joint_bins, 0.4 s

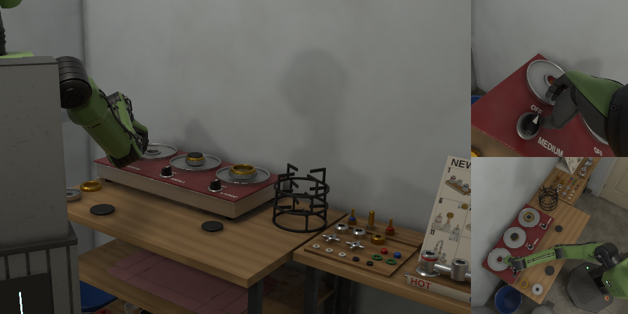R joints 30 30 79 -86 47, 583 -463 910, 0 0 -100, 55 -84 0, 45, tips 15 17 124, 24 77 125, 6 77 126, -10 40 66. Torso joints 726. Base. Camera -1465 71 1559, 87 -39 -30, -41 -91 2

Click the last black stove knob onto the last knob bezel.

130 127 125 129 127 121 128 128 128 128 128 128 128 128 128 128 128 128 128 128 128 128
